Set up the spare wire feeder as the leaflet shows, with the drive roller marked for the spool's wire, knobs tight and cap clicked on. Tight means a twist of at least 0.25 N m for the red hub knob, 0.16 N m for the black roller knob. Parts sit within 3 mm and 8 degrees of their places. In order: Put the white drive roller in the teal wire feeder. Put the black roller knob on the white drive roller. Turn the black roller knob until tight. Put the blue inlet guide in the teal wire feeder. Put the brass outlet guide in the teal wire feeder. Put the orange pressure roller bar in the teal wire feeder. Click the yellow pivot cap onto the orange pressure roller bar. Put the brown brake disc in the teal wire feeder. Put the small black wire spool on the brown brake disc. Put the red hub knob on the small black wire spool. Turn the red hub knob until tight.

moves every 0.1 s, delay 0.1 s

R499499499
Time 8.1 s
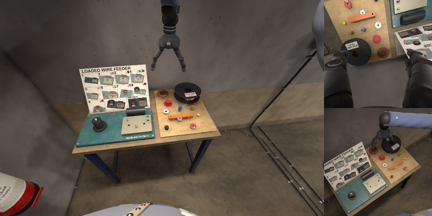C545 R511580418500600500401500515153t500408677i515590678m485590678e593487346

B500500506
B500500520
B500500537
B500500551
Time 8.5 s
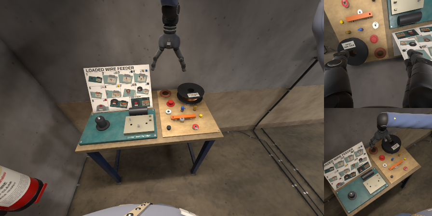C545 R511580418500600500401500515153t500408677i515590678m485590678e593487347

B500500559
B500500561
B500500555
B500500542
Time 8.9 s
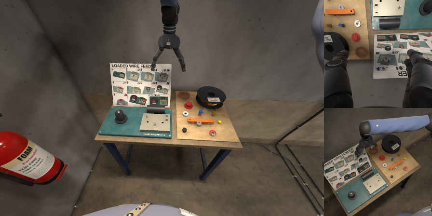C545 R511581418500600500401500515153t500408677i515590678m485590678e593487346

B500500525
hold
hold
hold
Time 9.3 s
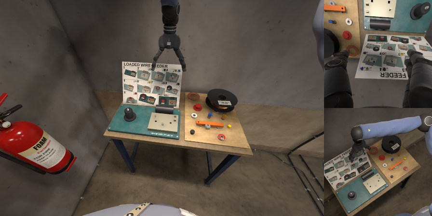C545 R511580418500600500401500515153t500408677i515590678m485590678e593487346

hold
hold
R503495496500501500500t500502501i500499501m500499501e502492495
R510494491500503500500t500506503i500495502m500495502e507482488
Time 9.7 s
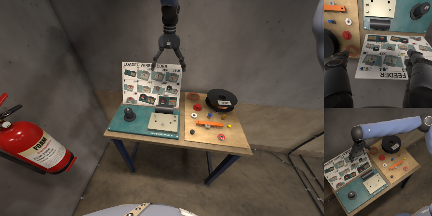C545 R511581418500600500401500515153t500408677i515590678m485590678e593487346

R520509483501507500500t500507500i500493500m500493500e516478482
R529530476500511500500t500504500i500499500m500499500e524482481
R534542474500514500500t500505501i500496501m500496501e534500487
R535545474500514500500t500502499i500496499m500496499e541518495
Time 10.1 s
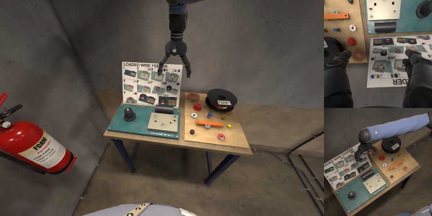C545 R522588410501600500404501527149t500415678i515586679m485586679e600479339

R534546474500514501500t500508499i500491499m500491499e544527497
R534544473499514501500t500507498i500493498m500492498
R534544472499513500500t500507499i500491499m500491499
R534544472500513500500t500506499i500489499m500489499
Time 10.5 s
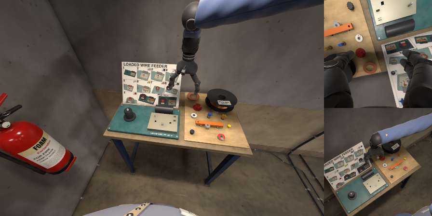C545 R534606401500600500411500545132t500423677i515577679m485576679e617487337

R533544473500514500500t500506500i500488500m500488500e536529493
R533545474500514500500t500507500i500488500m500488500e534528492
R528542478500512500500t500507500i500487500m500487500e528529494
R522538482500510500500t500507500i500488500m500488500e523528496
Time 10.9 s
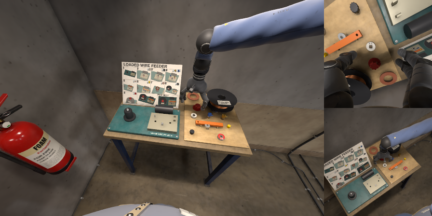C545 R549626390500600500422500562110t500430677i515563678m485562678e633499334

R513530488500507500500t500508500i500488500m500488500
R505520494t500509500i500488500m500488500
R500512498t500509500i500488500m500488500
R499505499t500509500i500490500m500495500
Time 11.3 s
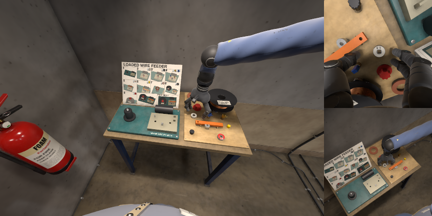C545 R556640384500600500429500570082t500442677i515546678m485545678e640509333

Rt500509500i500495500m500495500
Rt500511500i500497500m500496500
Rt500512500
R499499500t500503499i500496499m500496499
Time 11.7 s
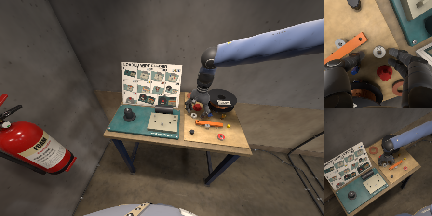C545 R556641384500600500429500570063t500454677i515539678m485539678e640510333

Rt500509498i500491499m500491499
Rt500503500i500499500m500499500
Rt500509499i500496500m500496500
Rt500499501i500504501m500504501
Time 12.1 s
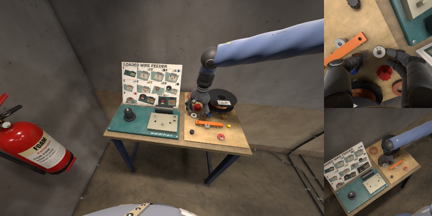C545 R556642384500600500429500570050t500462676i515534677m485534677e640510333

R498498499
R498497498
Rt500499500i500502500
R498498499
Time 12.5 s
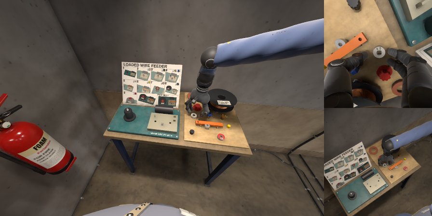C545 R556641384500600500428500570053t500461677i515537678m485537678e640510333

hold
hold
R498508500
R497516500500500499500
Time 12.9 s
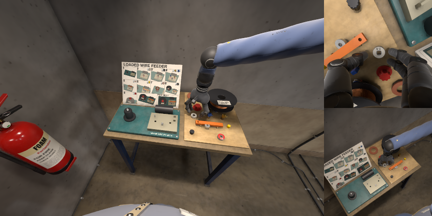C545 R556641384500600500429500570054t500461677i515537678m485537678e640510333

R498515500e495509507
R498508500
hold
R499500498
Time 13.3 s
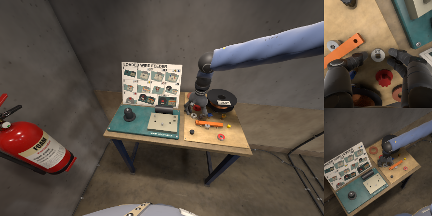C545 R555647384501600500428500570054t500461677i515537678m485537678e638513336

Rt500505500i500495500m500495500
hold
Rt500505500i500495500
Rt500505500i500495500m500495500
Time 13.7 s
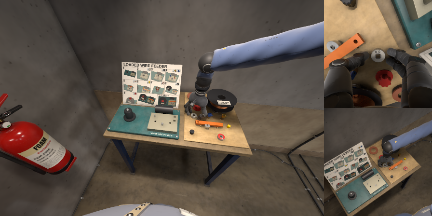C545 R555647384500600500428500570046t500465677i515533678m485534678e638513336

Rt500505500i500495500m500495500
Rt500505500i500495500m500495500
Rt500505500i500495500m500495500
Rt500499500i500495500m500495500
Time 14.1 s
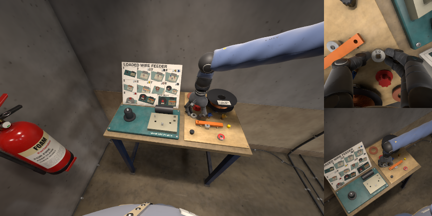C545 R555647384500600500428500570037t500470677i515528678m485530678e639513336

Ri500499500m500495500
Ri500501500m500495500
Ri500501500m500499500
Rt500506499i500496499m500497499
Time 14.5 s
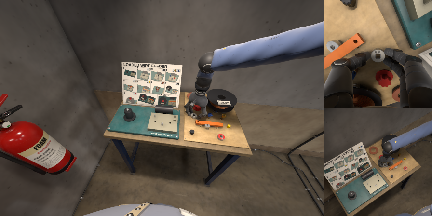C545 R555647384500600500428500570035t500469677i515526678m485526678e639513336

Rt500511497i500491498m500493498
Rt500515496i500489497m500489497
Rt500513496m500489497
Rt500513496i500489497m500488497
hold
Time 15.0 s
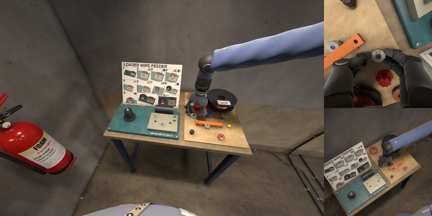C545 R555647384500600500428500570030t500472676i515524678m485525678e639513336

hold
R498489499499499500500i500490497
R493478497499497500500
R480468492500494500500
R466464485500491499500e480476504
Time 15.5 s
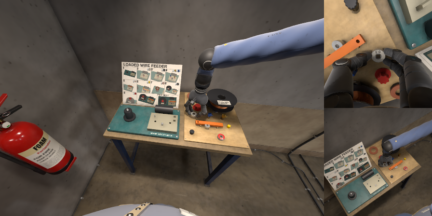C545 R553642383500600500426500568030t500472676i515524678m485525678e638511335

R455466481500489499500e472475508
R449471479500487500500e469480511
R447478477500487500500e467485513
R446483475499488500500e464487515
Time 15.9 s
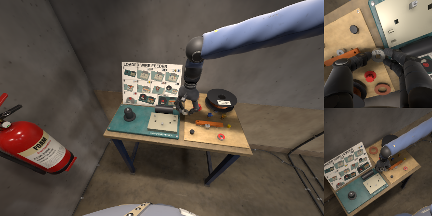C545 R534628376501600500416500554030t500472676i515524678m485525678e628500338

R445487474499488500500e461490516
R445489475500488501500e459492515
R452500478500489501500
R462510482499490500500
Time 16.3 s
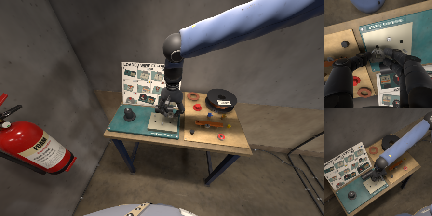C545 R511624365501600501408500538030t500472676i515524678m485525678e610494344

R477516489499494500500
R490515495
R498510498
R499504499
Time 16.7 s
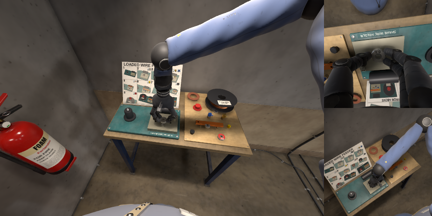C545 R504630361501600500405501532030t500472676i515524678m485525678e600498350

R498501499
R498500499
hold
hold
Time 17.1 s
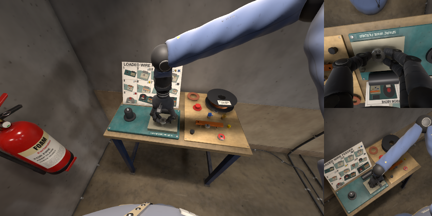C545 R503631361501600500405501532030t500472676i515524678m485525678e600499350

hold
R499500499501499500500
R498502498
R498503498501499501500
R498503499
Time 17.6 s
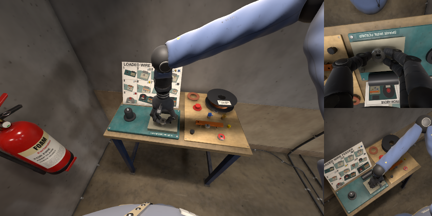C545 R503632361501600501405500531030t500472676i515524678m485525678e600500351

R498503499502499500500e499501501
R498503498e498500501
R498503498502500500500e500502501
R499504499e502505501
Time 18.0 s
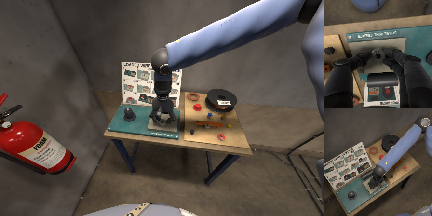C545 R503634361500600502404499530030t500472676i515524678m485525678e599500351

R499504499500500500500e501505502
R499504499
R499503500
R499504499
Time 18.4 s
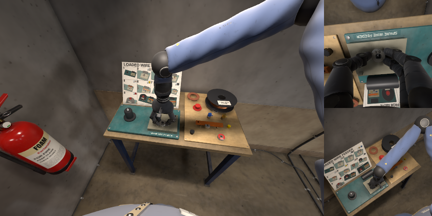C545 R503636361500600503405499530030t500472676i515524678m485525678e599502352

R499503499
R499504499
R499503500
hold
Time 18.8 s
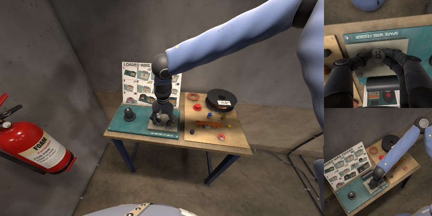C545 R503638361500600503405499530030t500472676i515524678m485525678e598503352

hold
R499500499t500506498i500495499m500494498
R499499499t500501500i500500501m500499500
Rt500499500i500502500m500502500
Rt500498500i500503500m500503500
Rt500496500i500504500m500504500
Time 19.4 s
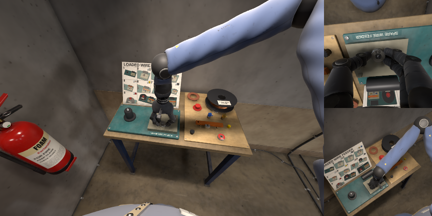C545 R503638361500600503405499530032t500471676i515525678m485525679e598503352

Rt500492500i500509500m500509500
Rt500490500i500510500
Rt500491500i500510500
Rt500494500i500507500
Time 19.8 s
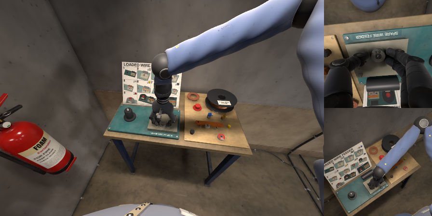C545 R503638361500600503405499530047t500464676i515533678m485534679e599503352

hold
Rt500501500i500499500m500498499
Rt500507499i500494499m500494498
Rt500513498i500490499m500491498
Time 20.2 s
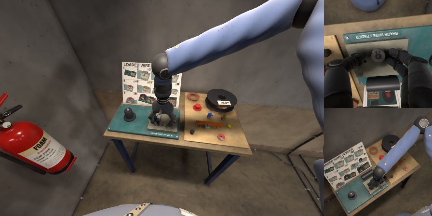C545 R503638361500600503405499530056t500458676i515539678m485535678e599503352

Rt500514497i500489498m500491498
R499498499t500498501i500502501m500505501
R500490499
R500481499500498500500
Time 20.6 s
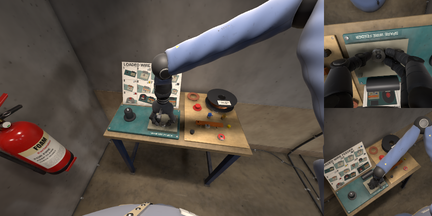C545 R503638361500600503405499530036t500470675i515529677m485528677e599503352

R505476498500489500500e509482489
R511476497500478499500i500499500m500500501
R521482495499467499500t500503500i500497500m500497500
R530491493499460499500t500502500i500498500m500498500e528488483
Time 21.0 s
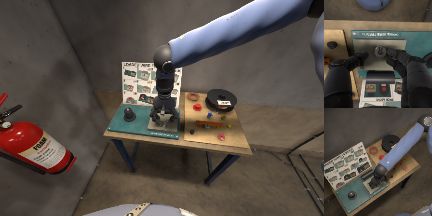C545 R505630360499600503401499513049t500463676i515535678m485535678e602496348

R534499493499456499500t500503500i500498500m500498500e529491483
R533502492499456499500t500501500e528494484
R533504492499456499500i500499500m500499500
R533504493500457499500t500504499i500496499m500496499
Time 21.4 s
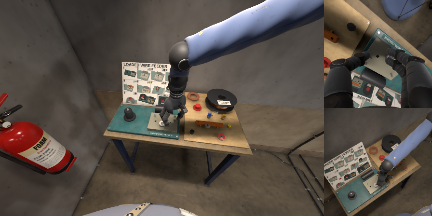C545 R517628358499600502408500460044t500466676i515532678m485533678e614491341

R532505493500457499500t500501500i500499500m500499500e526499485
R532506492499458499500t500505499i500496499m500496499e523499485
R532505492499458499500t500501500i500499500m500499500e525500484
R530507493500460499500t500504499i500496499m500496499e523504486
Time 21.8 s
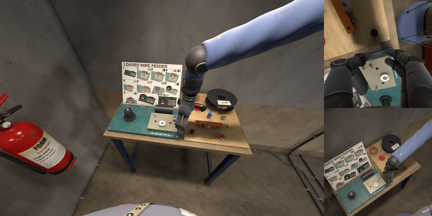C545 R532630355499600501451500413040t500468676i515530678m485531678e625490334

R526511494500462499500t500501500i500499500m500499500e521506489
R518514495499472500500t500499501i500501501m500501501e514509495
R509514497499487500500
R504511498500497499500t500498501
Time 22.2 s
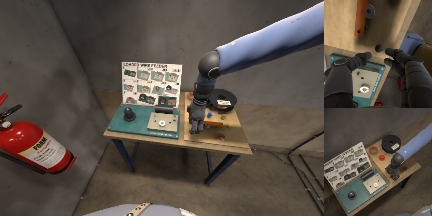C545 R545636352499600499509499400035t500471676i515528677m485529678e634492330

R500507499
R499502499
R499500499
hold
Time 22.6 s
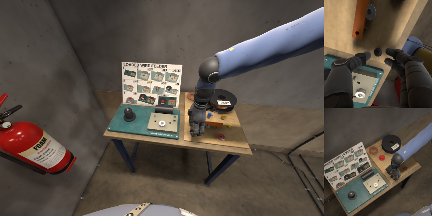C545 R546640352500600499512499401038t500469677i515529678m485530678e634495331

hold
R499509500501500500500
R498518501
R498518501
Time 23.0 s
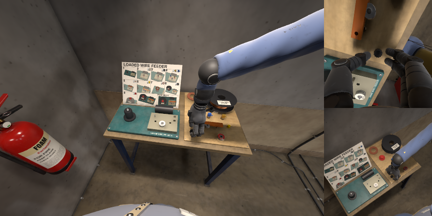C545 R546643352500600500512500401038t500469677i515529678m485530678e634496332

R499510500
hold
hold
R499499499
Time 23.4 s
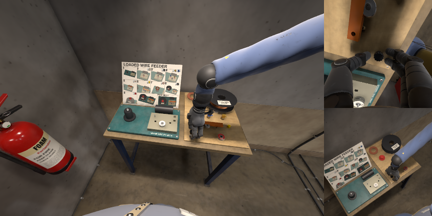C545 R546647352500600500512500401038t500469677i515529678m485530678e633500334

Rt500504500i500495500m500495500
Rt500505500m500494500
Rt500505500i500495500m500494500
Rt500505500i500495500m500494500
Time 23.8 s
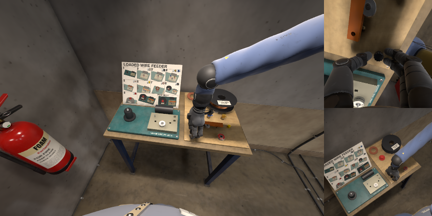C545 R546647352500600500512500401030t500473677i515525678m485525678e633500334

Rt500505500i500495500m500494500
Rt500505500i500495500m500494500
Rt500505500i500495500m500494500
Rt500501500i500494500m500499500
